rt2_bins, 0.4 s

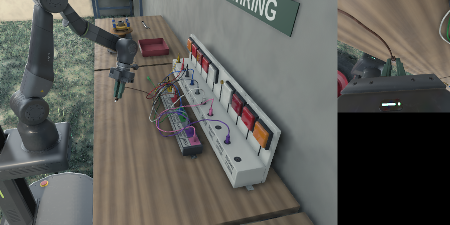R 415 95 873, -31 -34 -89, 74 -67 -1, 14. Base. Camera 407 -982 1520, 19 79 -58, 97 -23 0

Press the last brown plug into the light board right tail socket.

0 163 59 156 164 95 134 255 128 128 128
